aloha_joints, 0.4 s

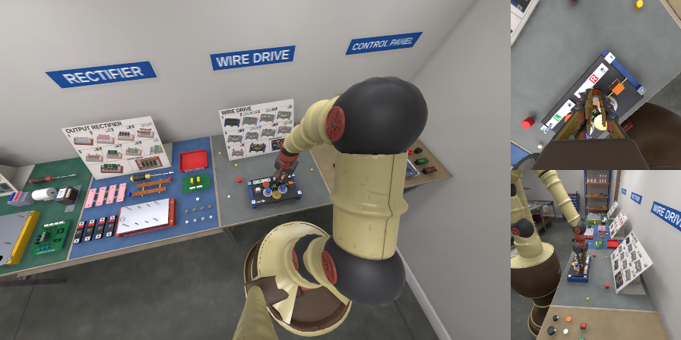R joints 8 -6 42 115 0 29 38, 407 -50 943, 0 0 -100, -71 -70 0, 14. Torso joints 254. Base. Camera 41 176 1730, 50 -12 -86, -23 -97 0
[0.135, -0.099, 0.728, 2.013, 0.003, 0.499, 0.657, 0.10, 0.254, 0.000, 0.000, 0.000]

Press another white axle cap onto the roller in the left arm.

[0.133, -0.105, 0.724, 2.016, 0.002, 0.506, 0.659, 0.21, 0.254, 0.000, 0.000, 0.000]
